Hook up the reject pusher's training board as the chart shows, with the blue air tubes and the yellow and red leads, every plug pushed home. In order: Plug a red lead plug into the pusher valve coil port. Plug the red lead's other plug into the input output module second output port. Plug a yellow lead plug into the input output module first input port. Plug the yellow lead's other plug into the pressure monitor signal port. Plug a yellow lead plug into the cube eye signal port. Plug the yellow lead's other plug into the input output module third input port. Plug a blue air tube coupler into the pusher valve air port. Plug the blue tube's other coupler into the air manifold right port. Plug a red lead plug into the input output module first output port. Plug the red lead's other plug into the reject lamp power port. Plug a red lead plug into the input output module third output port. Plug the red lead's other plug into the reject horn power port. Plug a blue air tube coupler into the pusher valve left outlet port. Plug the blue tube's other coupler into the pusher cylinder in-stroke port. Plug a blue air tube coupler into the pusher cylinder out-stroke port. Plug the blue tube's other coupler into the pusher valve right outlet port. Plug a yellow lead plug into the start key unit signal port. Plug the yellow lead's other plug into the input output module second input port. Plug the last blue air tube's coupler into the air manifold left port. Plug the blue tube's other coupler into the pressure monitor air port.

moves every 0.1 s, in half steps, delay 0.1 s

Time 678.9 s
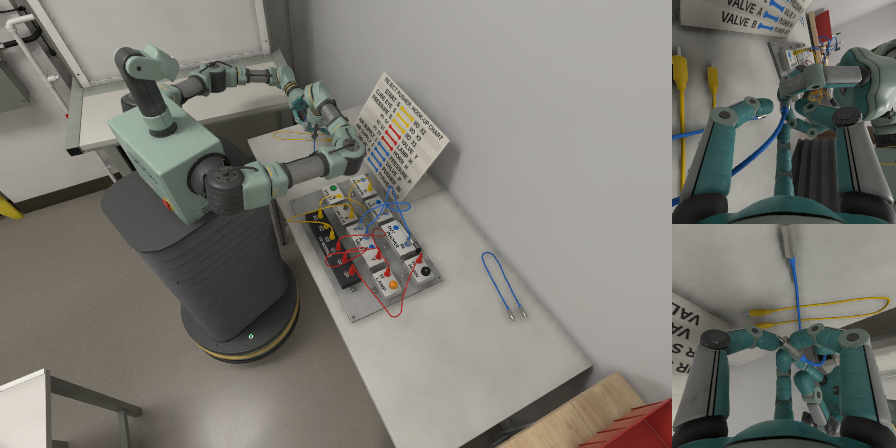C555 R487741533500592538424475559012t500486630i515507631m490505630e509691444 L481736538553530421529406484029t500523647i520489646m481489647e387700557

L508502485
hold
hold
Lt500491500i493504500m507505500
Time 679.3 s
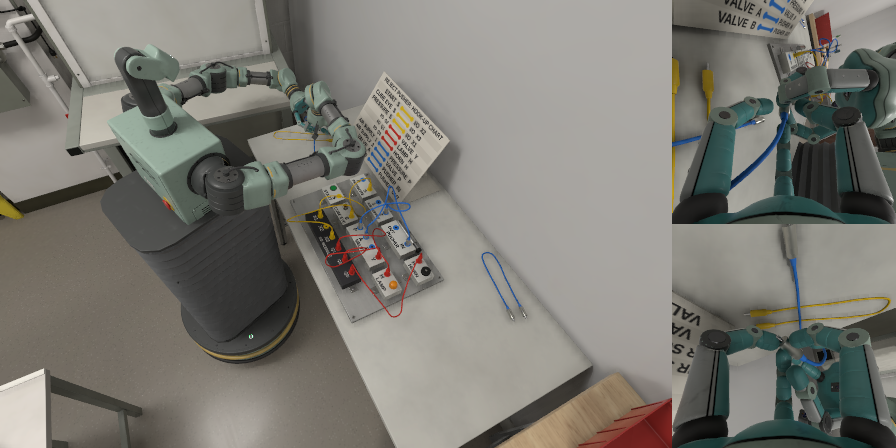C555 R487741533499592538424475559012t500486631i515507631m490505630e509691443 L483737536554530421529406484029t500523647i520489646m481488646e387700557

Lt500496499i497502499m503503499
Lt500487495i485508493m514509493
Lt500495500i496502500m503503500
Lt500500501i499500502
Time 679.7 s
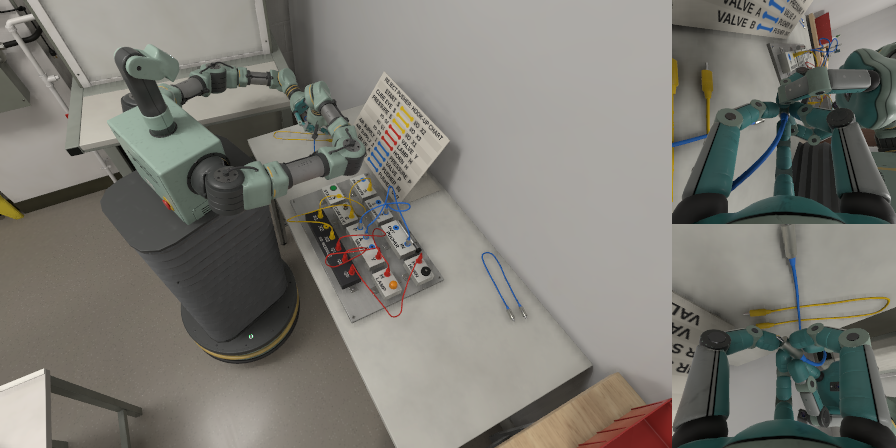C555 R487741533499592538424475559012t500486630i515507631m490506630e509691444 L483737536554530421529406484010t500514645i512493644m489494644e387701557

Lt500496497i494504497m505503497
Lt500485490i480512485m519511486
Lt500476484i471517474m528516475
Li472516476m527515477
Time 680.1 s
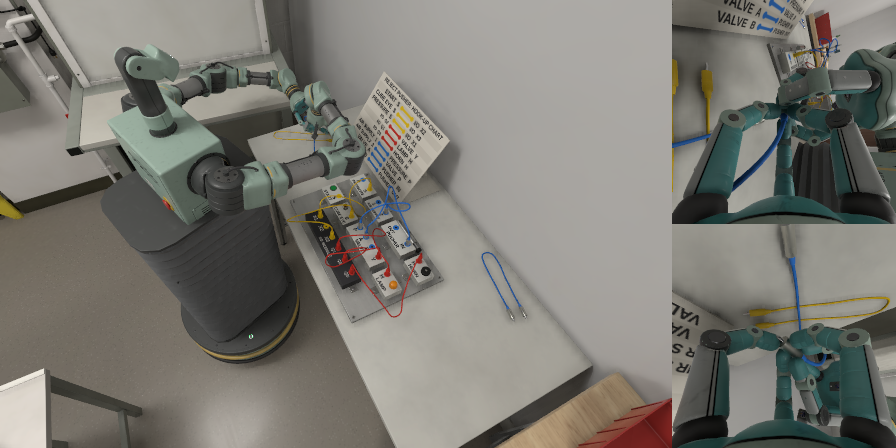C555 R487741533499592538424475559012t500486630i515507631m490506630e509691444 L483737536554530421529406484008t500513644i511494644m490495644e387701557

Lt500478486i473516477m526514478
hold
hold
Rt500501500i493496496m502501500
Rt500499500i499500500m501500500
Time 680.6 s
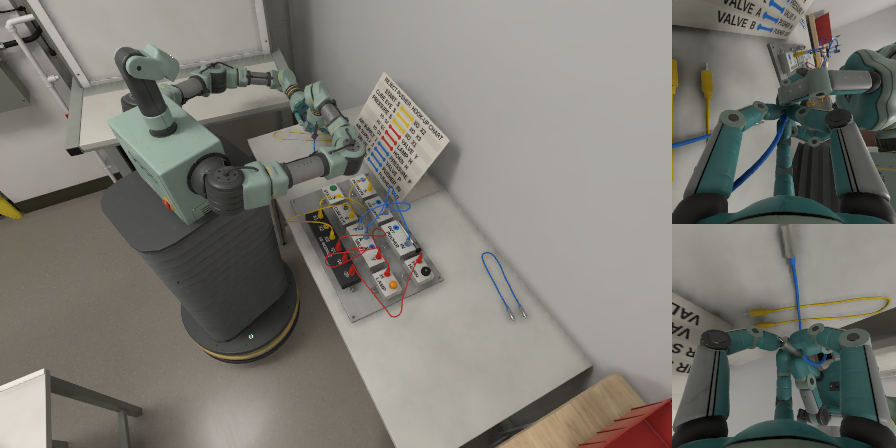C555 R487741533500592538424475559012t500487630i515508631m490506630e509691444 L483737536554530421529406484007t500512644i510493644m491495643e387701557

Rt500498500i501500500m499501500
Rt500497500i502500499m497502500
Rt500496500i502501499m496502500
Rt500495501i504502500m494504501
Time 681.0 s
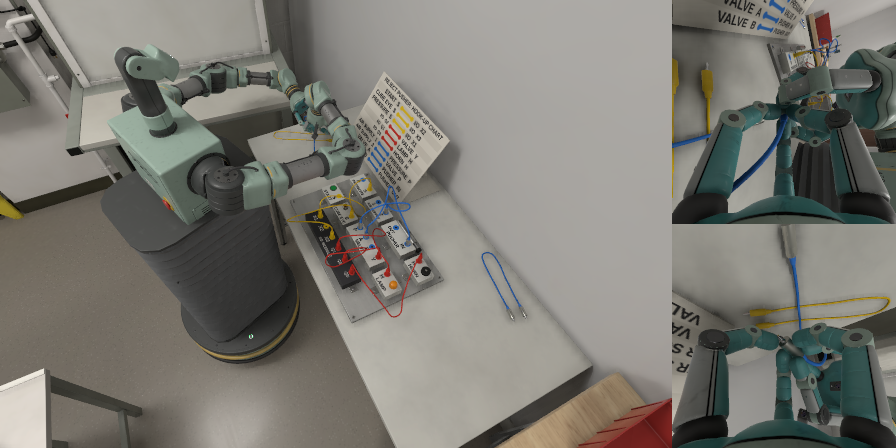C555 R487741533500592538424475560016t500485630i517509632m488506631e509691444 L483737536554530421529406484007t500512644i510494644m491494643e387701557

Rt500495501i504503500m494504501
Rt500496501i502501500m496503501
Rt500498501i500500501
Rt500499501i499500501m499501501
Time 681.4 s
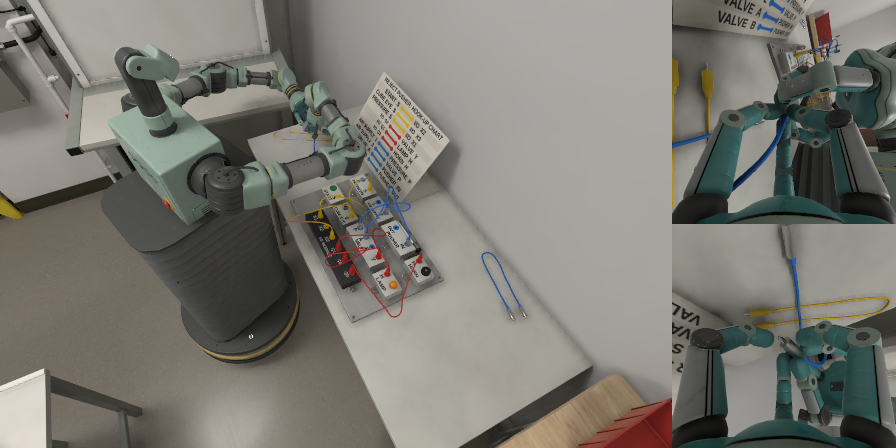C555 R487741533500592538424475560028t500478632i520511632m482511632e509691444 L483737536554530421529406484007t500512644i510494644m491494643e387701557

R503498493 L494494501
R508502485 L490492510
R515498471498500500500 L489490520502498500500t500479487i473517476m526514479
R519486458494504501500 L497492529504496499500
R511468458482512503500 L520500535510488500500
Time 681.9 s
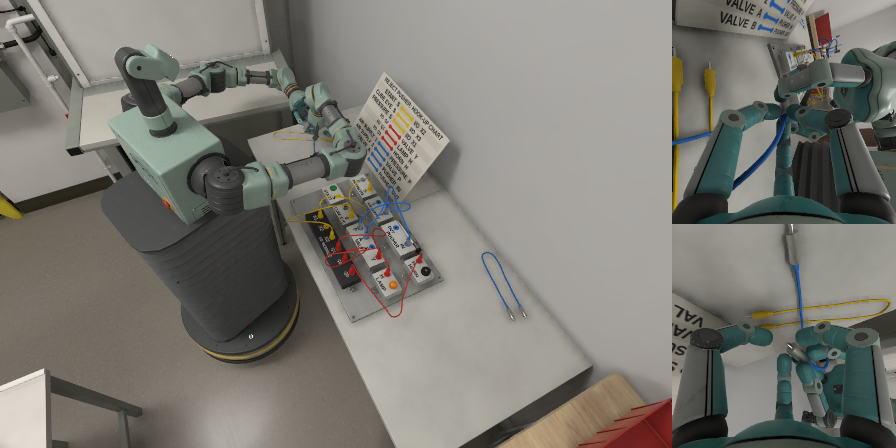C555 R488741531499593538424475560029t500478632i520511633m481511632e510691442 L482737538554530422529406484007t500512644i510494644m491494643e386700557

R491450471468522505500 L552510542519476503500
R474442488457530507500 L572518542525468504500
R462442500453534508500 L578520541527464504500
R461450507458532505500 L569520535525468502500
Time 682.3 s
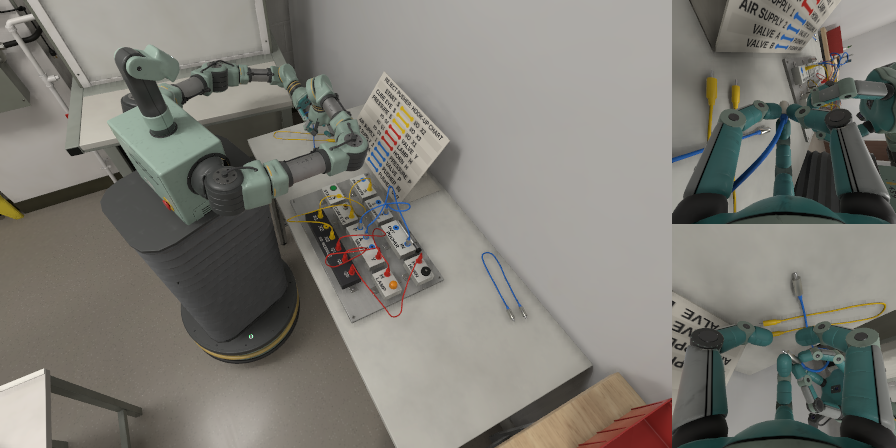C555 R488736526500597525431482570029t500478632i520511633m481511633e510683445 L488738545562537430532408479007t500512644i511494644m491494643e390699556

R465462506466526502500 L555514527520474501500
R476474504476518500500 L537508516514482502500
R488484500486510500500 L522502508508488501500
R494492499
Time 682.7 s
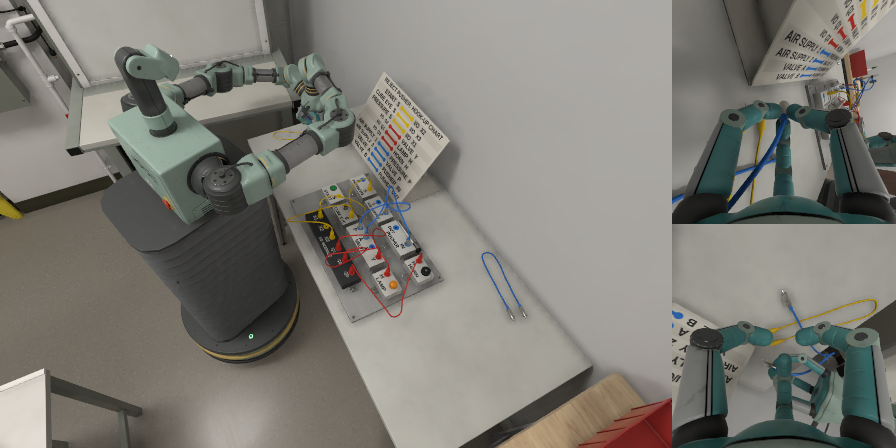C555 R482729527500600503443497582029t500478632i520511633m481511633e502674457 L499742551571545446536411474007t500512644i511495644m492494643e394698555

hold
L499498496502498500500i472516476m525515480
hold
hold
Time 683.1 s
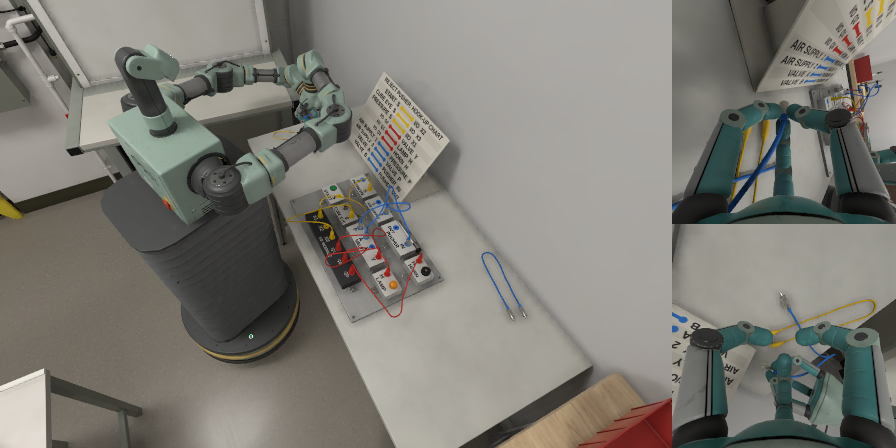C555 R482728527500600500445500583029t500478632i520511633m481511633e500672458 L501742552572546448537411473007t500512644i511495644m491494643e394698554

hold
R501510496
R501528496
R501558494500498500500
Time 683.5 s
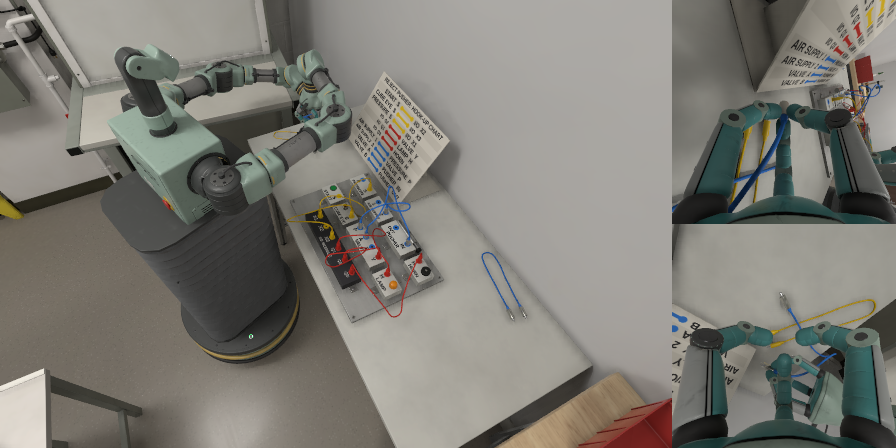C555 R482728527500600500445500583029t500478632i520511633m481511633e500673458 L500742552573546449537411473007t500512644i511494644m491494643e394698555

R503582491
R503606491
R503614491500498500500
R501612492
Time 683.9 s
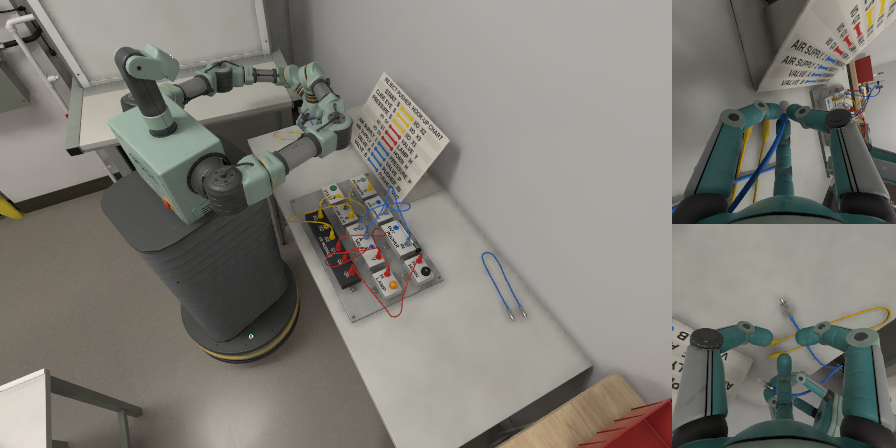C555 R482741526500600500444500583029t500478632i520511633m481511633e501681458 L500742552573546449537411473007t500512644i511494644m491494643e394698555

R499600494
R499582496
R499566496 Lt500480488i471515475m524515480
R499548496
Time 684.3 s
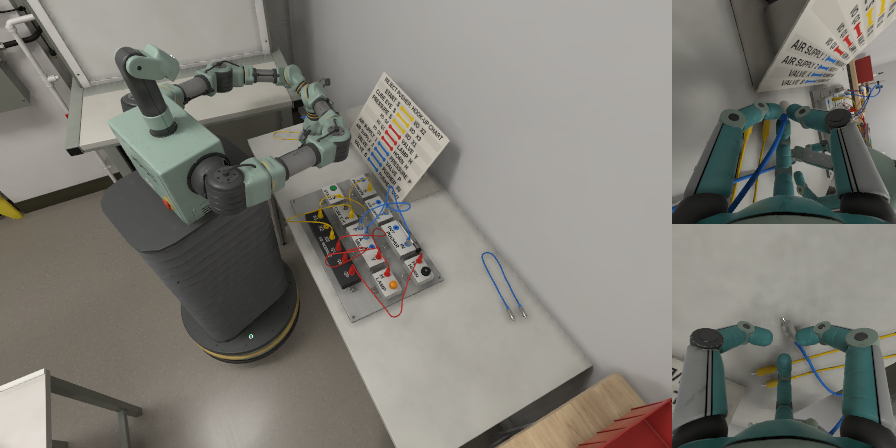C555 R482758526500600500443500582029t500478632i520511633m481511633e499692457 L500742552573546449537411473007t500512644i511494644m491494643e394698555

R499532496
R499516496
R500506498
hold
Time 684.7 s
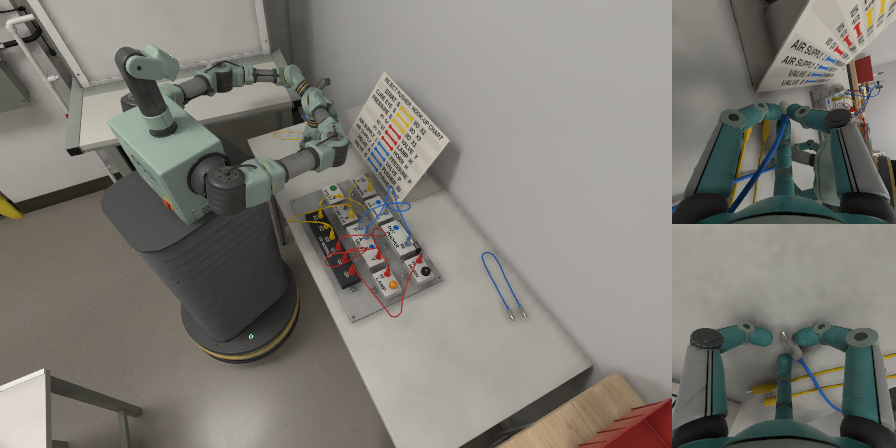C555 R482765525500600500443500582028t500478632i519511632m481511632e498696457 L500742552573546449537411473007t500512644i510494644m491494643e394698555

Rt500504501i497498501m503498501
Ri496498501m504498501
Rt500504501m504498501
Rt500503500i496498500m504497500
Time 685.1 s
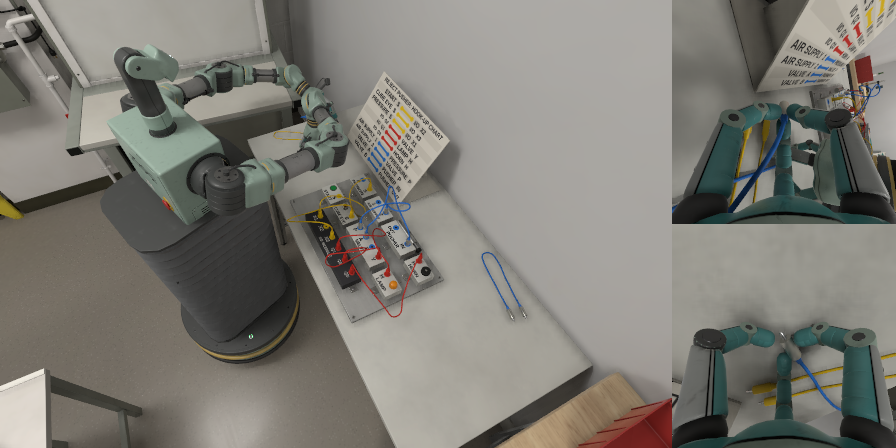C555 R483765526500600500443500582023t500481632i517510632m483510632e498696457 L500742552573546449537411473007t500512644i510494644m491494643e394698554

Rt500503500i500501500m499500500
Rt500503500
Rt500503501
Rt500503501m499501501
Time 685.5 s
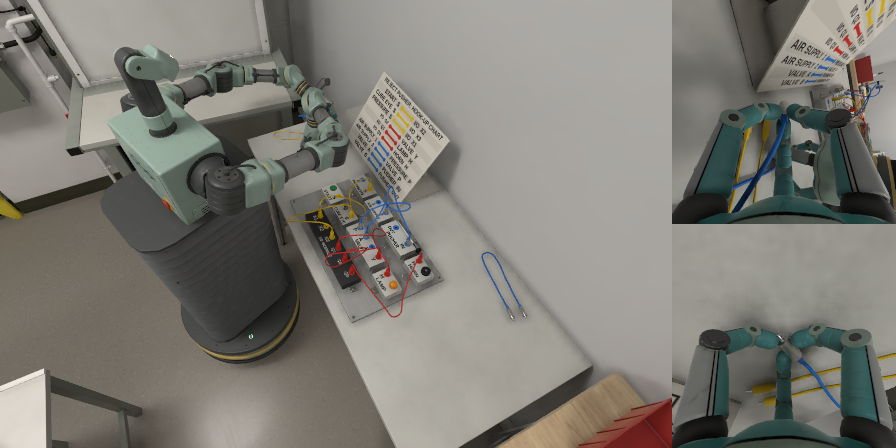C555 R483765526500600500443500582018t500485632i516509632m485508632e498696457 L500742552573546449537411473007t500512644i510494644m491494643e394698554

Rt500499500i499499500m502499500
Rt500501498i494496497m506497497
Rt500504497i490494494m510494494
hold
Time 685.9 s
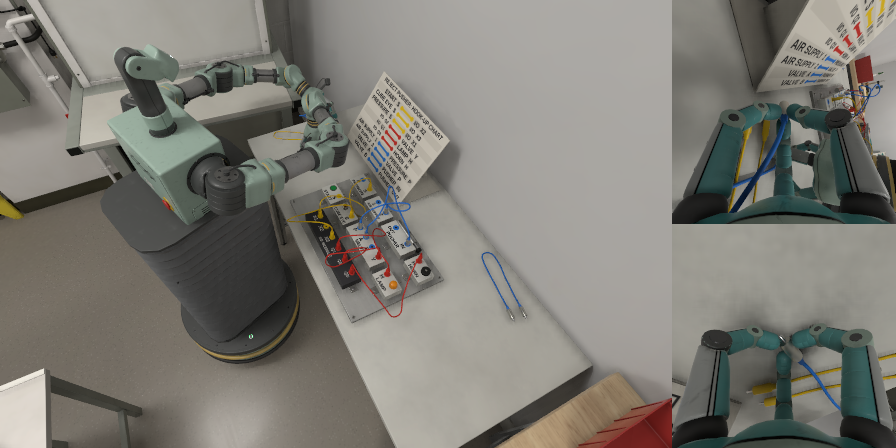C555 R483765526500600500443500582016t500486631i515509631m486508631e498697457 L500742552573546449537411473007t500512644i510494644m491494643e394698554

Rm507498496
Rt500504498m505501499
Ri492494495m504502499
hold
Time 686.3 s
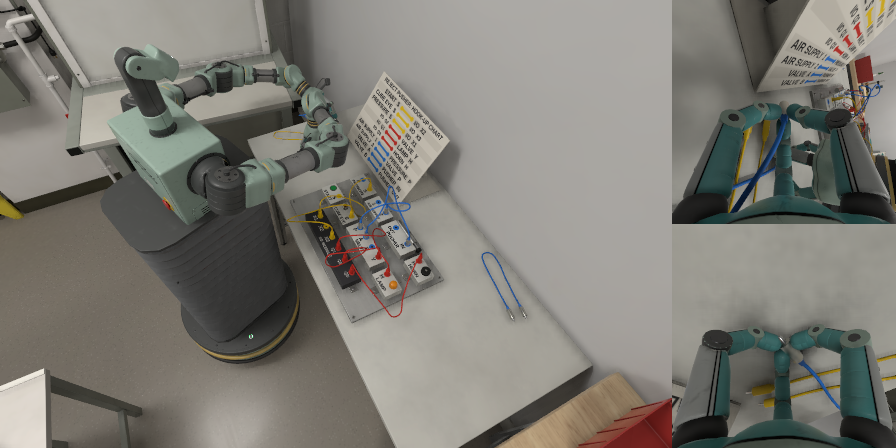C555 R482765526500600500443500582011t500488630i514509630m489504629e498697457 L500742552573546449537411473007t500512644i510494644m491494643e394698555

hold
R499494496
R499488496
R499478496
R499468496 L499494496
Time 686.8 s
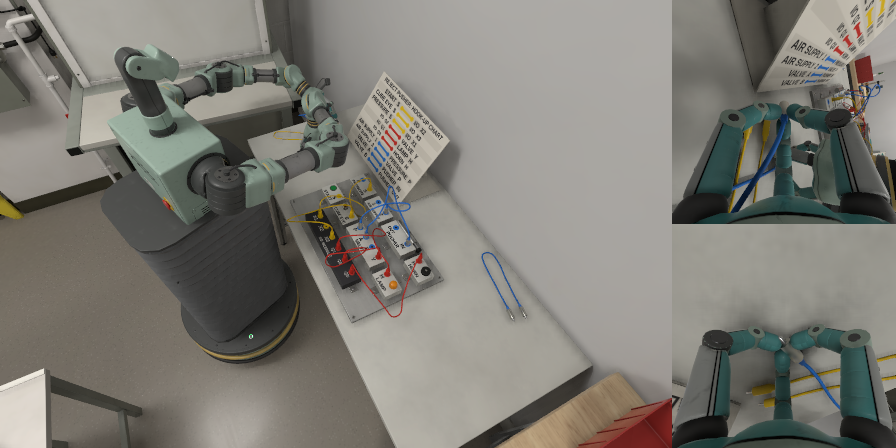C555 R483765525500600500443500582011t500488630i514508631m489504629e498696457 L500742552573546449537411473007t500512644i510494644m491494643e394698555

R499450496i492493494m505502498 L497484494
R499430496 L497468494500500502500
R502398489 L493432495500498510500
R505372483 L489398496499494520500
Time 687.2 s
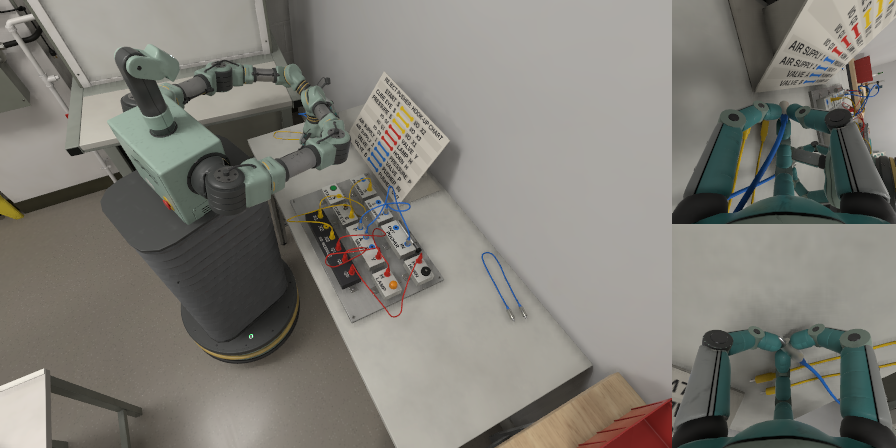C555 R483759525500600500443500582011t500488630i515508631m489505629e499692457 L500741552572546449538411473007t500512644i510494644m491494643e393697555

R513356467500498502500m505503499 L483374493498486537500
R517356455500496502500 L476372488499478551500
R525368443501492504500 L469382487499470563500t501480488i471516474
R527384434501490506500 L465398488500464571500
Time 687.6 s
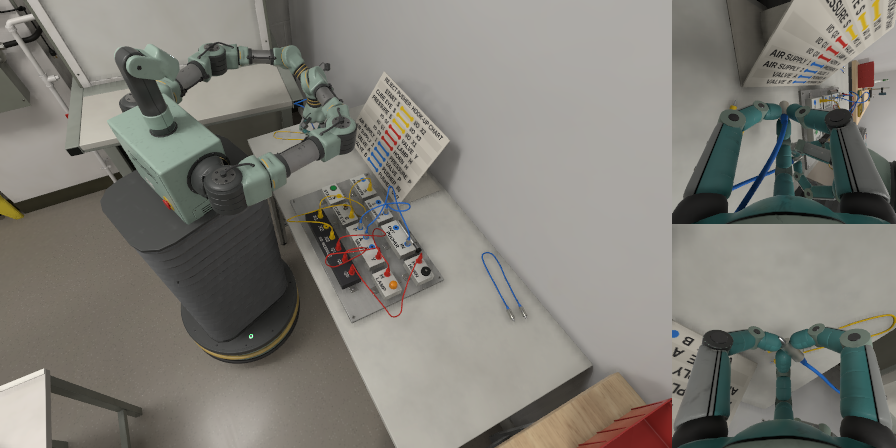C555 R484737522499600501443499582011t500488630i515508631m490505630e504678453 L498724551567558453554419477007t500512644i510494644m491494643e391680559

R531400430503488508500 L461414488503456575500
R532414428503486508500 L460426489507450576500
R534424423503486508500i491493494m504502499 L457434487513444575500
R533432421503484508500 L455442487517442574500
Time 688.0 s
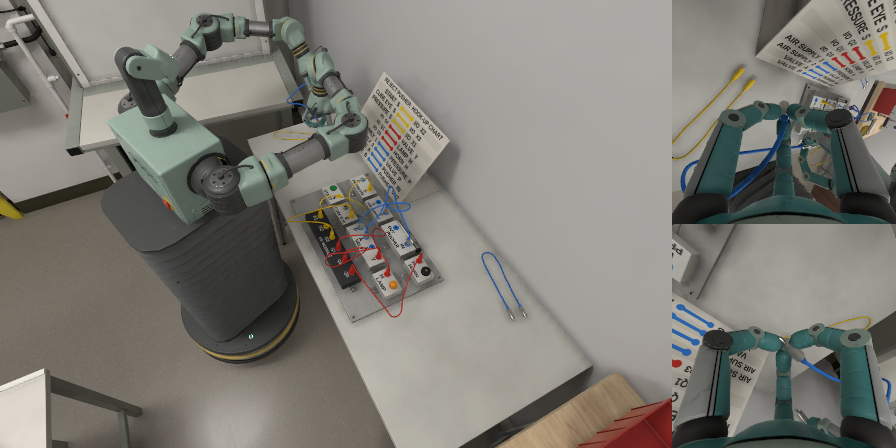C555 R489720511496600502438496578011t500488630i515508631m490505630e511668442 L492710550547582467585448493007t500512644i510494644m491495643e394654555

R535442419503484508500i490492493 L453450488522440569500
R535450421503482508500 L455458487525442563500
R532458426503484508500 L458468489525448553500e556460438
R529466434503486508500 L462476490521458541500e545480454
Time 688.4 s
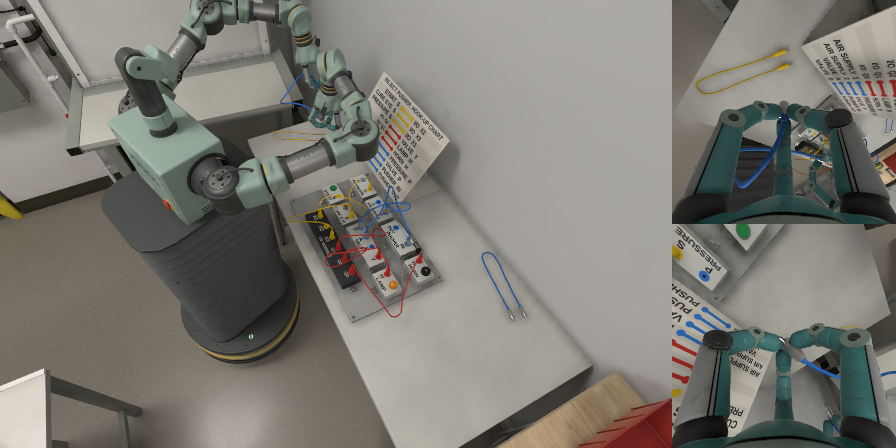C555 R495710498492600504431491572011t500488630i515508631m490505630e517662428 L484702549519597488597484520007t500512644i510494644m491495643e403636542

R521476446503488506500 L466486492515472528500e526494475
R516484461501490504500 L473490495509484515500e514494485
R506488477500494502500
Lt500477486i473515478m526515479
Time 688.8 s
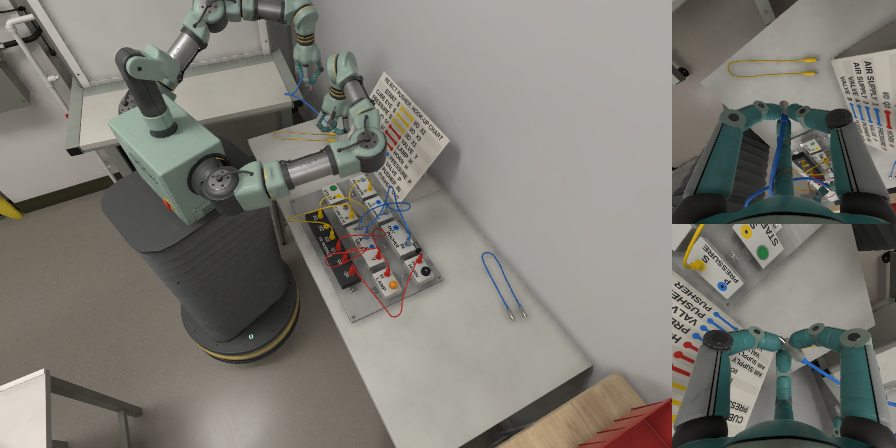C555 R499705488488599505426487566011t500488630i515508631m490505630e520661418 L478699548501600500592499539007t500512644i510494643m491495643e407632537

R497496496 L494498499
Rm503503499
hold
hold
hold
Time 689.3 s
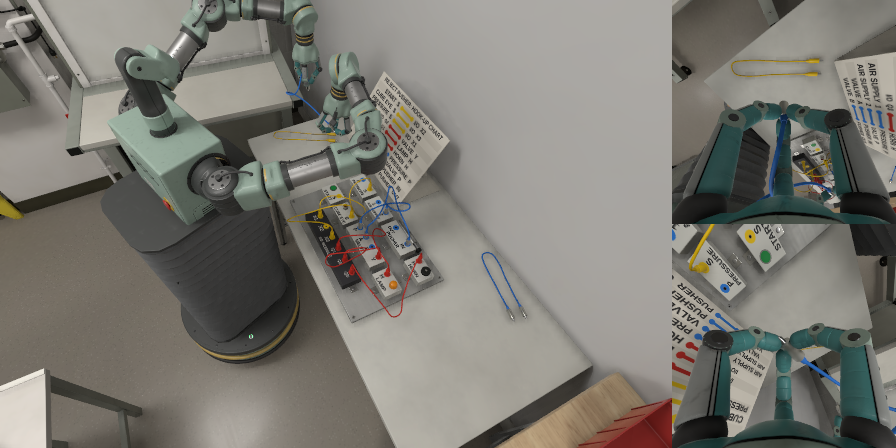C555 R500705487487599505425487565011t500488630i515508631m489506630e520660416 L477699548500600500592500539007t500512644i510494644m491494643e407632537

hold
R494498501 L494498501
hold
Ri489492492m503503500
R496496501 L496498501
hold
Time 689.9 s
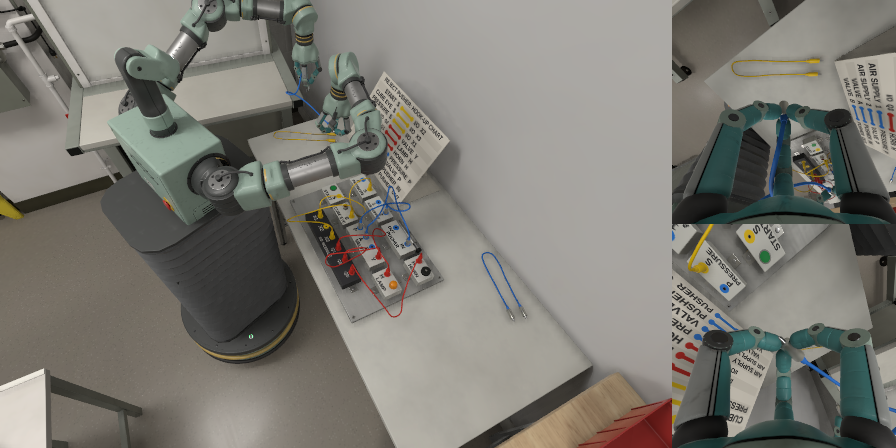C555 R500705487487599505425487565011t500488630i515508631m489506630e520660416 L477699549500600500592500539007t500512644i510494644m491494643e407632537

hold
B500498496
B499493484
B497486467
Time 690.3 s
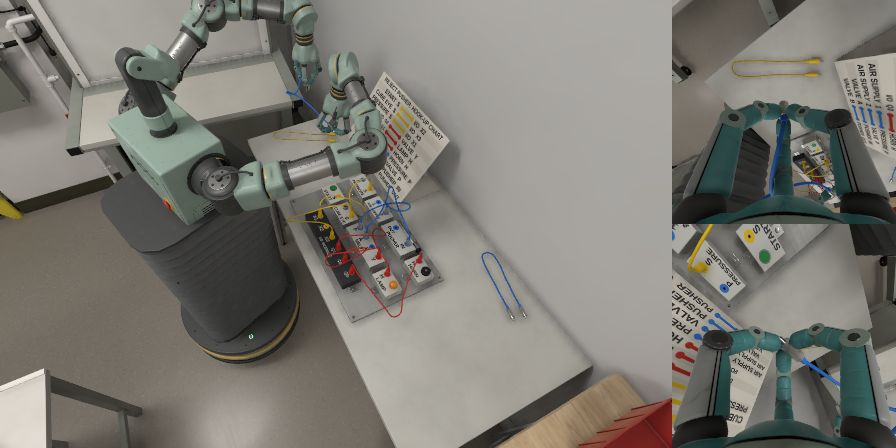C555 R500705487487599505426487566011t500488630i515508631m489506630e520660416 L477699548500600500592500539007t500512644i510494644m491494643e407632537

B496479451
B495474438
B494471431
B493471431
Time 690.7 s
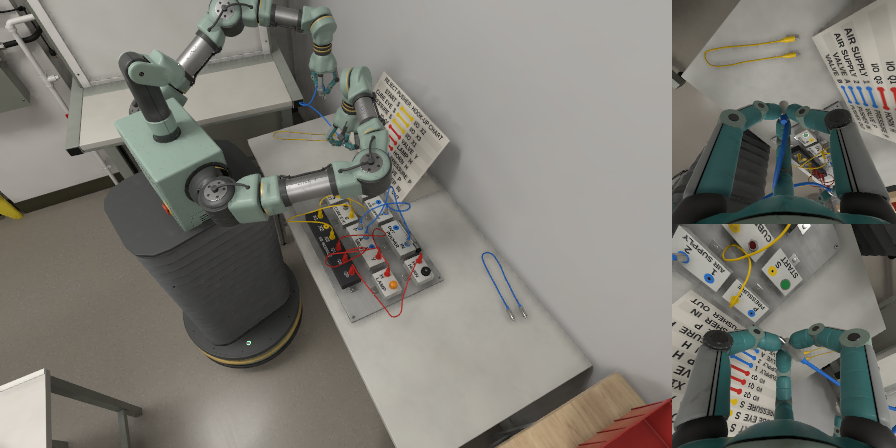C555 R510705466488599506434487574011t500488630i515508631m489506630e522660392 L495699530500600500596500527007t500512644i510494644m491494643e425632526

B494472436
L490496504500500500500 B495477445
Ri490493492m503504500 L493498505 B496483459
B498491477
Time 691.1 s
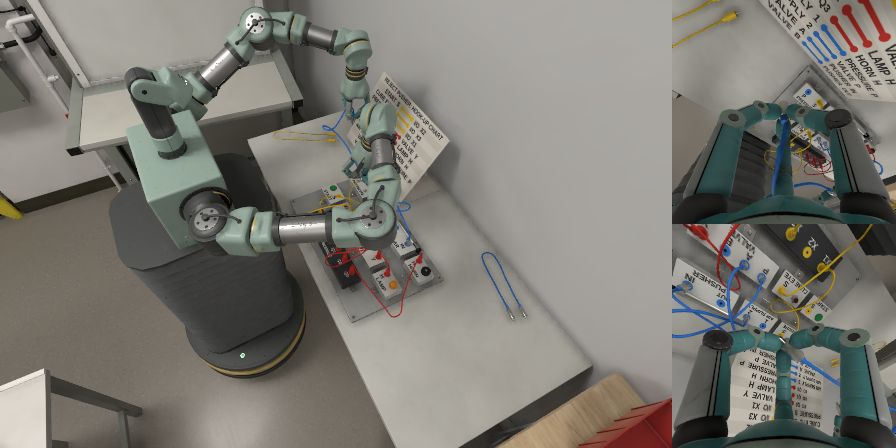C555 R521705431489599509449487585011t500488630i515508631m489506630e518660359 L518698497500600501600500509007t500512644i510494644m491494643e448631508

B500495488
B501493483
B502485467
B504478450
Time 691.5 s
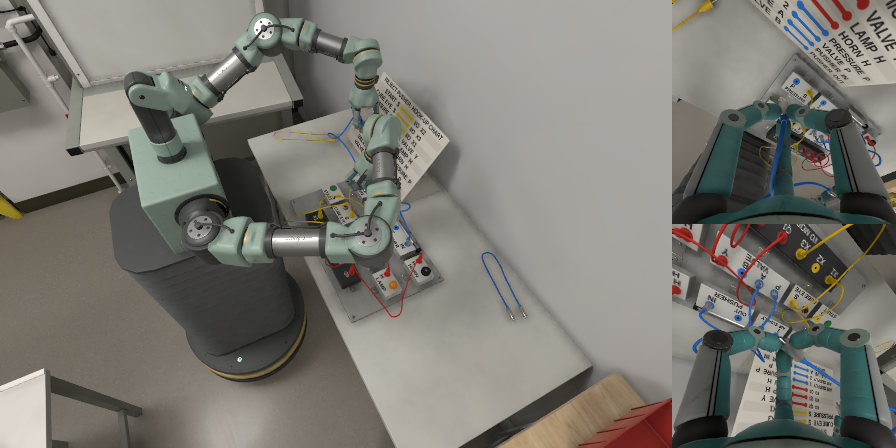C555 R522704423490599509454487588011t500488630i515508630m489506631e516660349 L524699488500600500600500503007t500512644i510494644m491494643e455632501

B504472438
B504469432
B504469432
B504472437
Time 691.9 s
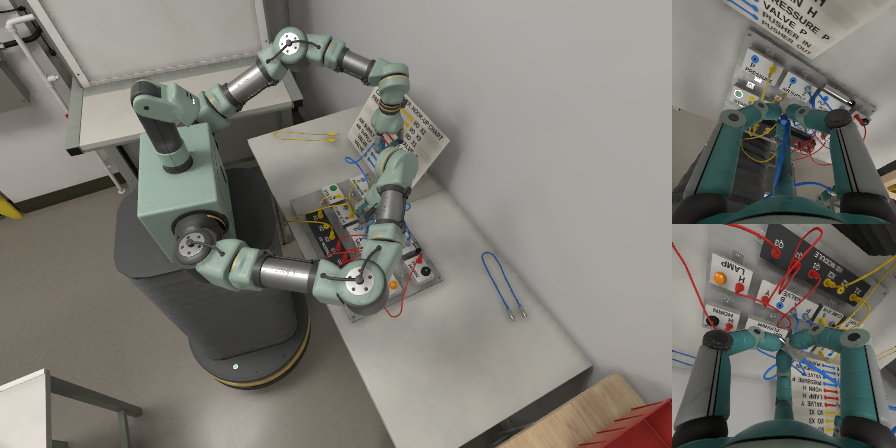C555 R529705391491599511470487594011t500488630i515508630m489506631e510660320 L541699455500600501599500486007t500512644i510494644m491494643e475632480

L492496512 B503477447
B503484462
B502492480
hold
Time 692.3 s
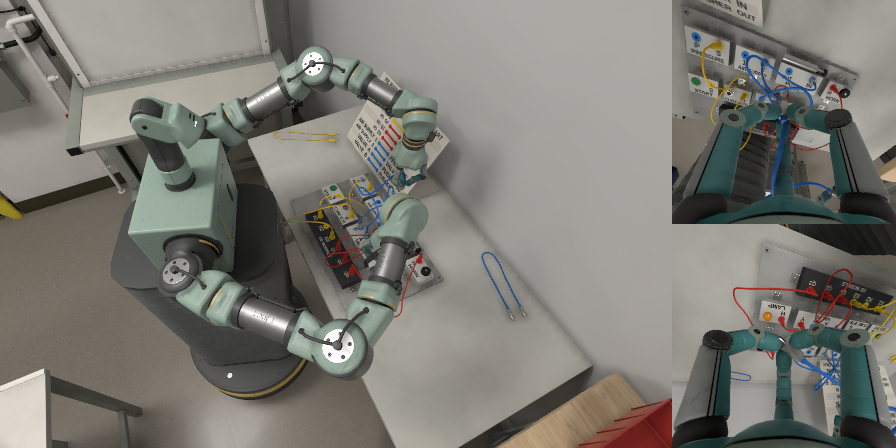C555 R529705362493599513484487598011t500488630i515508630m489506631e500660295 L551698423500600501596500471007t500512644i510494644m491494643e489631460

hold
hold
hold
hold
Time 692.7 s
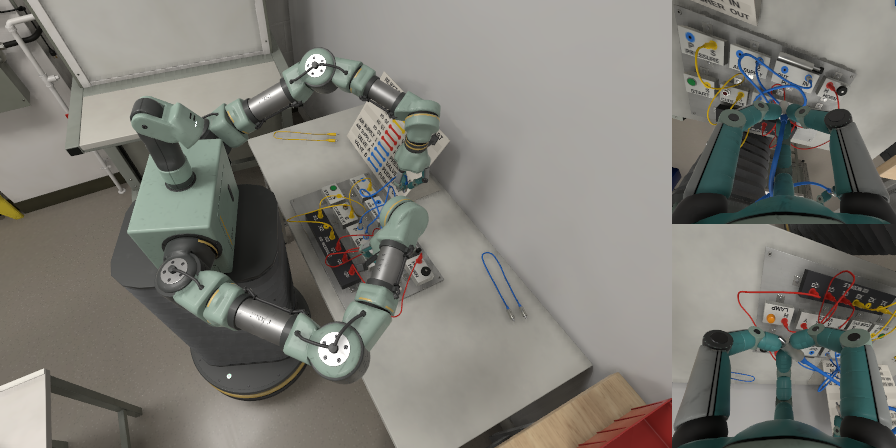C555 R529704361493599512485487598011t500488630i515508630m489506631e499660294 L552699423500600500596500471007t500512644i510494644m491494643e491632459

hold
hold
hold
L497510505
